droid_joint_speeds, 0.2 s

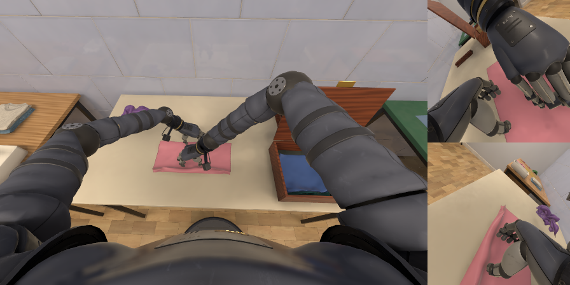R joints 88 -8 -147 79 36 5 61, 429 108 33, 0 -1 -100, 2 100 -1, 61, tips 15 9 124, 21 85 126, 4 85 125, -13 85 122, -28 88 109. L joints 63 27 -96 60 119 -47 -79, 551 106 33, 0 0 -100, 2 100 0, 62, tips 15 -9 124, 21 -85 125, 4 -85 125, -13 -85 122, -28 -87 109. Torso joints 811. Base. Head 0 57. Camera 120 0 709, 54 0 -84, 0 -100 0

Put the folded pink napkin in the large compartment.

[-0.15, 0.01, 0.01, -0.16, -0.43, 0.04, 0.34, 0.36, 0.000, 0.000, 0.000, 0.000, 0.000, 0.000, 0.000, 0.000, 0.000, 0.000, 0.000, 0.000, 0.000, 0.000, 0.000, -0.09, -0.08, 0.03, -0.17, 0.03, 0.00, -0.12, 0.35, 0.000, 0.000, 0.000, 0.000, 0.000, 0.000, 0.000, 0.000, 0.000, 0.000, 0.000, 0.000, 0.000, 0.000, 0.000, -0.005, 0.000, 0.000, 0.00, 0.00, 0.00]
